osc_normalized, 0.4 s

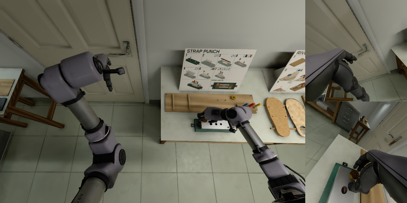R 335 -378 72, 0 0 -100, 50 86 0, 44, tips 15 17 125, 23 76 125, 5 76 125, -11 40 66, -27 37 59. L 545 86 439, 0 1 -100, -100 1 0, 96, tips 15 12 123, 26 -105 124, 5 -106 125, -16 -106 122, -40 -102 103. Base. Camera 214 -13 918, 35 -9 -93, -24 -97 0

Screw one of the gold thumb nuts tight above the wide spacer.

[-0.001, 0.001, -0.002, 0.000, 0.000, 0.000, 0.29, 0.001, 0.030, 0.000, 0.001, -0.031, 0.000, 0.000, -0.033, 0.000, 0.000, 0.000, 0.000, 0.000, 0.000, 0.000, 0.000, 0.000, 0.000, 0.000, 0.000, 0.000, -1.00, 0.000, 0.000, 0.000, 0.000, 0.000, 0.000, 0.000, 0.000, 0.000, 0.000, 0.000, 0.000, 0.000, 0.000, 0.000, 0.000, 0.000, 0.000]
